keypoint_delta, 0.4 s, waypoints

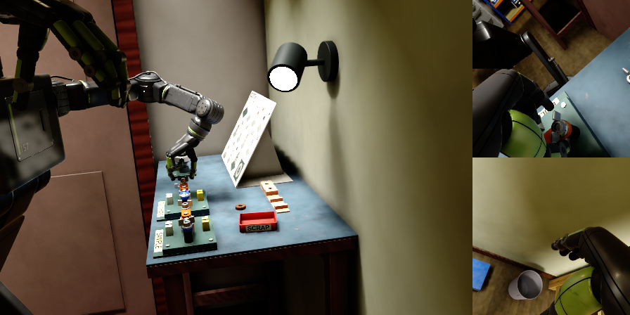R -190 43 472, -1 100 0, 100 1 -7, 96, tips 15 -12 123, 21 106 124, 4 106 125, -13 107 122, -28 104 102. L -196 378 1236, 0 100 0, 100 0 0, 26, tips 15 -19 124, 15 -77 125, 6 -43 74, -10 -40 66, -21 -39 59. Base. Camera 459, -2 26 97, 100 8 0

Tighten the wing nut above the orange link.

R500500500 L500500500487500500514500500t500489499i500512499m500500498r500500497l500500498
